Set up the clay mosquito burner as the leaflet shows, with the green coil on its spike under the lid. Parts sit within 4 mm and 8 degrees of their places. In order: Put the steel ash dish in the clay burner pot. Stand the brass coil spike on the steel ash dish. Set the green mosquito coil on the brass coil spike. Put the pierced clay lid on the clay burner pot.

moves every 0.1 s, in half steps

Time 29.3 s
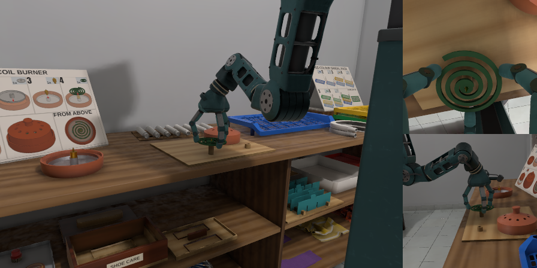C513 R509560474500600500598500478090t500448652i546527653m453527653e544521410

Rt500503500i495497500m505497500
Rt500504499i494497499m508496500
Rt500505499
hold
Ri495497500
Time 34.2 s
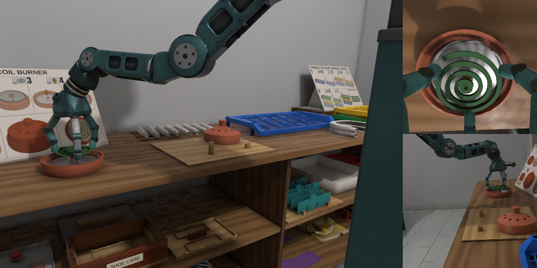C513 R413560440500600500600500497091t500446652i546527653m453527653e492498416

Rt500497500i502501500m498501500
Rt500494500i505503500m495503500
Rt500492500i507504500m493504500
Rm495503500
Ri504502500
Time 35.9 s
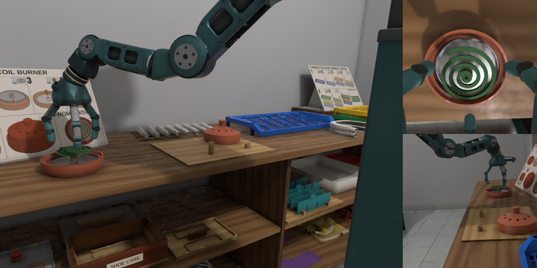C513 R413553440500600500600500497109t500438652i554531653m446531652e492499416

R513466512t500512500i491495500m510494500
R538456529i490494500m511494500
R566460547498502500500t500507500i490494500m511494500
R584472564t500504500i490494500m511494500
R591486571500502498500t500503500i490494500m510494500
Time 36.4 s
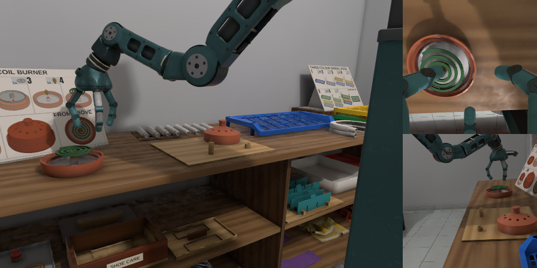C513 R427544451499600500600501496077t500450652i540523653m461522652e500503420

R593496571500502498500t500508500i489494500m510494500
R593498571500504498500t500512500i489494500m510494500
R593500569t500512500i490494500m509495500
R593500571500502500500t500512500i495497500m504498500
R593502571500502500500t500505500i497498500m503498500
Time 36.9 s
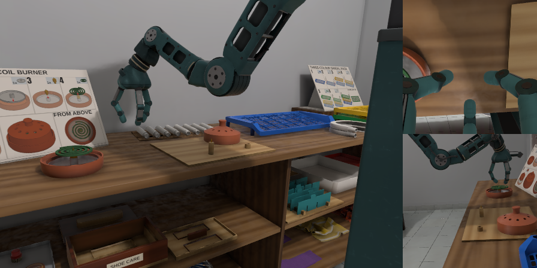C513 R451543469499600500600501494048t500466653i527516653m473516652e513509426

R595502572500504498500t500505500
R593500571t500502499i496498498m503498499
R593500571500502498500t500505499i493496498m506497499
R593500571500502500500t500501500i499499500m501500500
R595500572500504500500t500503499i497498499m503498499
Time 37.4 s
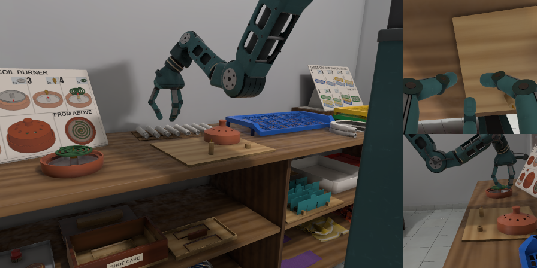C513 R475543488499600500600501492038t500471652i522513652m477513652e524510433

R593500571t500500501i504502501m497502501
R593500571500504498500
R593500571t500499501
R593500571
R595500572500502500500
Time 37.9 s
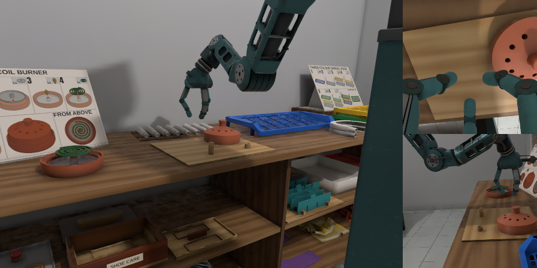C513 R499543506500600500599500489042t500471653i525515652m474515652e533507443

R593502571500504500500
R592506569
R584510564500502498500
R564514549
R540518530
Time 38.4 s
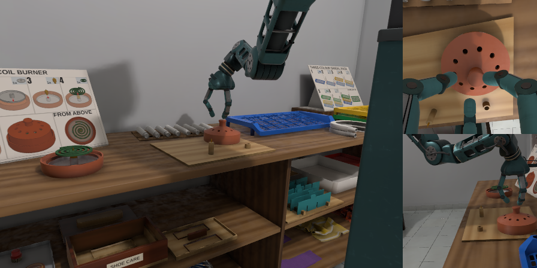C513 R519546521500600499599500487042t500471653i526515652m474515652e542499454

R518514513
hold
hold
hold
R498512500t500503500i498499500m502499500
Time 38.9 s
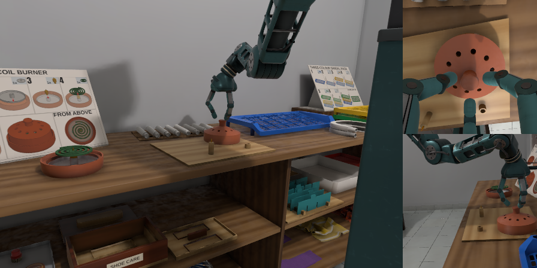C513 R520547522500600500599500487042t500471653i526515652m474515652e543499455

R498524500t500503499i497498499m503498499
R498530498t500505498i494497498m506497498
R500528498t500501500i501500500m501500500
Rt500503499i498499499m503498499
R500506500t500499501i501500501m499500501
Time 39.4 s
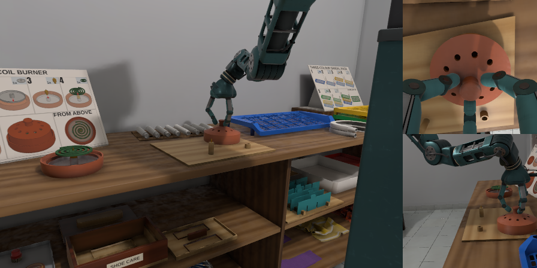C513 R520553522500600500599500487034t500475651i522513651m478512651e543499454

Rt500501500i498499500m502499500
R500500500t500499501i501500501m499501501
Rt500501501i500500501m501500501
R502500500t500504501i497498501m503498501
R502502502t500505500
Rt500506500i496497500m505497500
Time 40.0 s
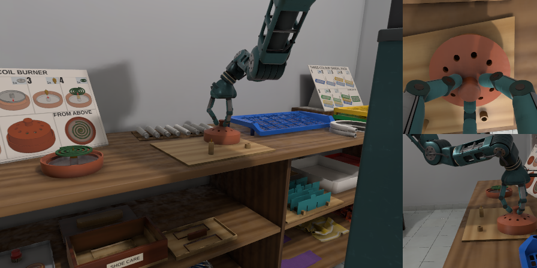C513 R521554522500600500599500487027t500479653i520511653m481511653e543499454

Rt500506500i495497500m505497500
Rt500503500i495497500m501499500
Rt500500499i495497500
Rt500506497i494497497m508495496
Rt500514493i486492491m518489490
R498498498t500518492i482489488m522487487
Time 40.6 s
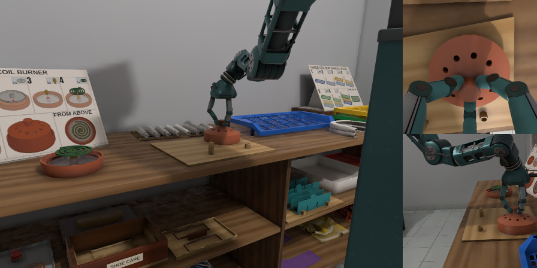C513 R521554523500600500599500487021t500482652i516509652m483510653e543499455

R498482498
R496462497
R483436490t500517492i481489489m522487487
R467420475500500502500m522487487
R441430456t500519491i479488487m524485485
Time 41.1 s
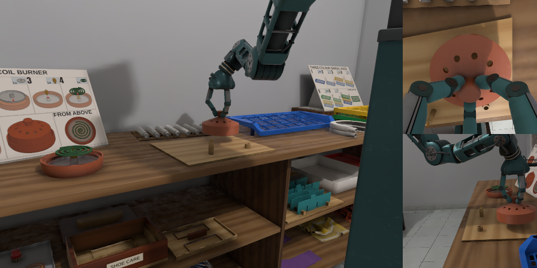C513 R517543520500600500599500487020t500483652i515509652m483510653e542500454

R423450441500498500500t500521489i477487485m527484483
R410474431t500522488i475486483m528483481
R408488431500498500500m528483481
R408498431498498500500m527483481
R408498433498496500500
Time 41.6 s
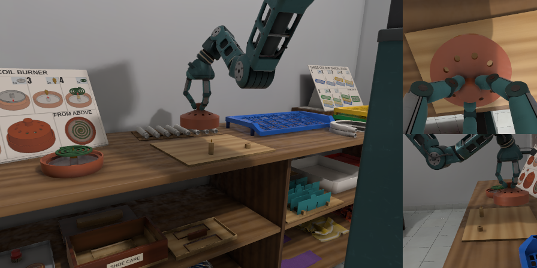C513 R496536504500600500599500489019t500483652i515509652m483510653e532506444

R408498433
R408498431500498502500
R408496431500498502500
R409498429
R408498431500498500500
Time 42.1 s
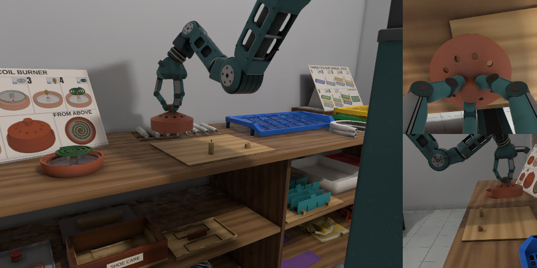C513 R472536486500600500600500491019t500483652i515509652m483510653e522508435

R408498431500496500500
R408496433
R408496431500498502500m527483481
R410496431500498502500m527483481
R410496431m527483481
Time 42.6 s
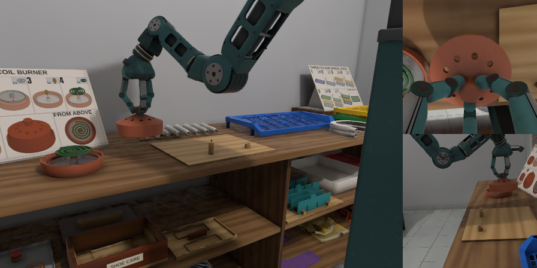C513 R449536468500600500600500493019t500483652i515509652m483510653e511507428

R408498431500496500500m527483482
R408498433m527483481
R408498431m527483481
R410496433500498502500m527483481
R412498434m527483481
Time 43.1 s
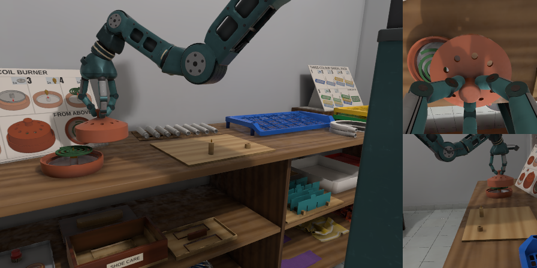C513 R425536450501600500600499495019t500483652i515509652m483510653e498501422

R420500439500498502500i476486484m527483482
R438502451m527482482
R458502468m527482481
R480502485m527482481
Rm527482481
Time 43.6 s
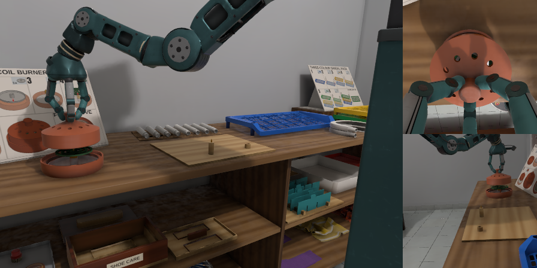C513 R411537439500600500600500496019t500483652i515509652m483510653e489495417

R502498500m527482481
Rm527482481
R500500500500498500500m527482481
R502508498498498502500m527482481
R504518499497500504500m527482481
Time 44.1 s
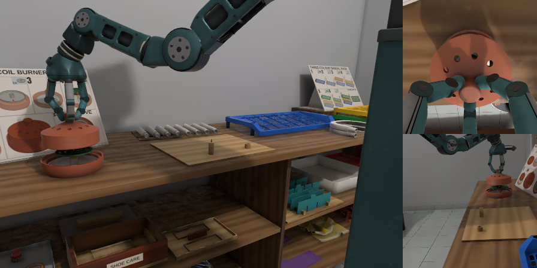C513 R411538439499600499600501497019t500483652i515509652m483510653e489495417

R504532499t499522488m527482481
R500536500t499522488m527482481
R500536500t499522488i475487484m527482481
R500530500t499522488i475487484m527482481
R502524500t499522488i475487484m527482481
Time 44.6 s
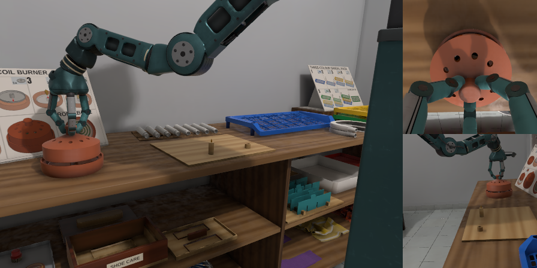C513 R411547439498600498600502497019t500483652i515509652m483510653e491497417

R502518500t499522488i475487484m527482481
Rt499522488i475487484m527482481
R500500500t499522488i475487484m527482481
R500498500t499522488i475487484m527482481
Rt499522488i475487484m527482481
R500500500t499517492i481490489m521486487
Rt500506498i493496497m507495497
Rt500499500i501500500m499500500
Rt500499500
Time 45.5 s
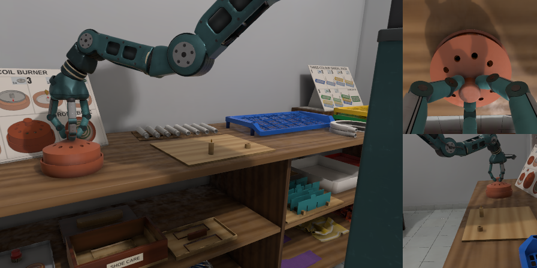C513 R411549439498600498600502497023t500481653i516510652m482511653e492498417

Rt500498500i501501500m499501500
Rt500498499i502501499m499501499
Rt500494499i505503499m496502499
Rt500490499i509505500m492505499
Rt500492500m493504500
Rm496502500
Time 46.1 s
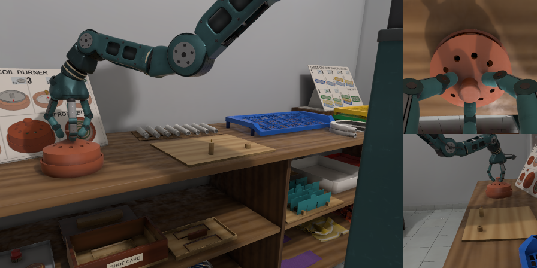C513 R411549439498600498600502497042t500471652i525514652m474515652e492498417

R500498500
R500486500500500498500
R500468500503500496500
R504444503503502496500
R516430504502504498500
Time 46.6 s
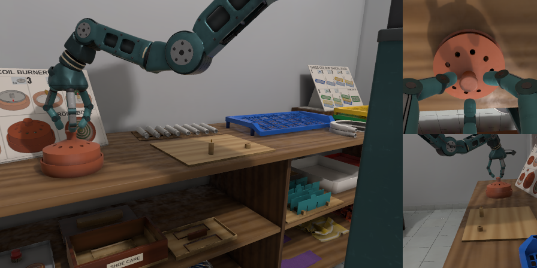C513 R412541439500600500600500496043t500470652i526515652m474515652e490496417

R539432513500506500500
R562446523500508500500
R577466529500510500500
R579482529500510498500
R565494523498508498500
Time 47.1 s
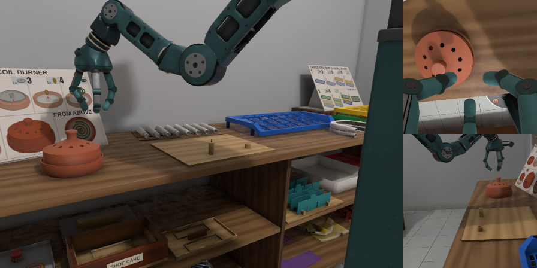C513 R428531445499600500599501488043t500470652i526515652m474515652e498503418

R544496516
R521498509500502498500
hold
R500500500
hold
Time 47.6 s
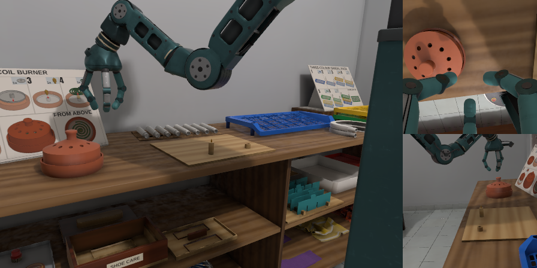C513 R432531447500600500599500487043t500470652i526515652m474515652e502505419

hold
hold
hold
hold
hold
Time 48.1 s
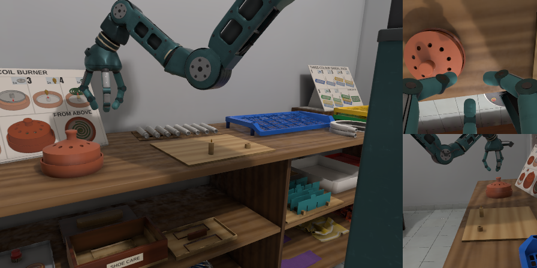C513 R432531447500600500599500487043t500470652i526515652m474515652e501505419

hold
hold
hold
hold
hold
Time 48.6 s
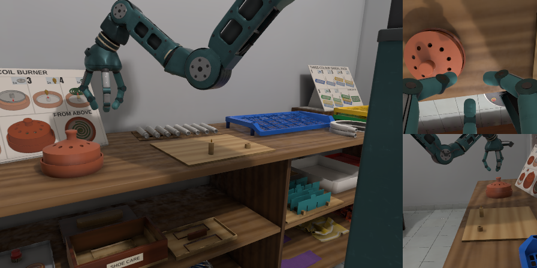C513 R432531447500600500599500487043t500470652i526515652m474515652e501505419

done
